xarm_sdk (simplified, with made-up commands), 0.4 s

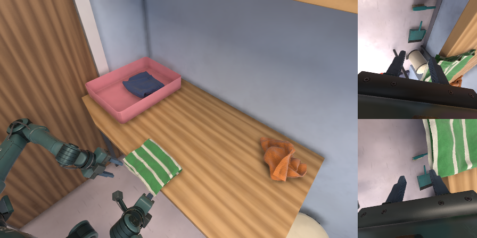R 439 -75 745, 50 37 -78, 84 0 54, 52. L 440 124 744, 51 -25 -82, 85 -1 53, 52. Base. Camera 330 -340 1475, 50 47 -72, 70 -72 2
right.set_servo_cartesian([439.4, -75.1, 744.8, 145.3, -18.0, 102.2])
right.set_gripper_position(405)
left.set_servo_cartesian([440.2, 123.7, 744.2, 147.1, 11.9, 81.9])
left.set_gripper_position(399)
base.move(0.0, 0.0, 0.0)

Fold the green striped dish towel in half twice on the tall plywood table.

right.set_servo_cartesian([452.8, -73.3, 753.8, 128.0, -16.2, 109.2])
right.set_gripper_position(570)
left.set_servo_cartesian([453.1, 124.9, 754.2, 130.1, 11.5, 76.0])
left.set_gripper_position(577)
base.move(0.2, 0.0, 0.0)
